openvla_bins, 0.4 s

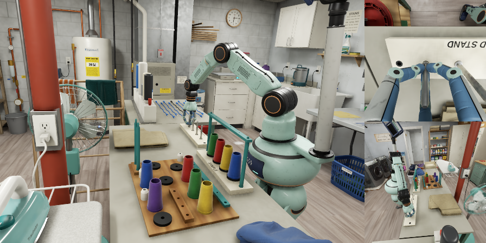R 47 8 1600, -5 95 30, -24 28 -93, 4, tips 0 -10 146, 10 5 146, -8 5 146. Base. Camera 525, 5 -95 -29

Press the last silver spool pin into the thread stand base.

128 136 131 128 128 128 0 128 128 128 128 128 128 128 128 128 128 128 128
